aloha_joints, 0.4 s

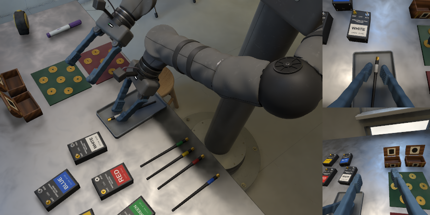R joints 87 41 -119 117 22 -68 -58, 617 -115 128, 84 23 -50, 26 -96 0, 76. L joints 83 14 -113 99 -156 79 75, 560 -4 23, 49 -3 -87, -7 -100 0, 21. Camera 752 440 722, -36 -47 -81, -85 51 8
[1.446, 0.253, -1.980, 1.724, -2.729, 1.385, 1.306, 0.17, 1.517, 0.712, -2.069, 2.050, 0.381, -1.183, -1.018, 0.61]

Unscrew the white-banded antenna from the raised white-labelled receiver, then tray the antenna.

[1.508, 0.276, -1.956, 1.783, -2.688, 1.426, 1.281, 0.17, 1.517, 0.712, -2.069, 2.050, 0.381, -1.183, -1.018, 0.61]
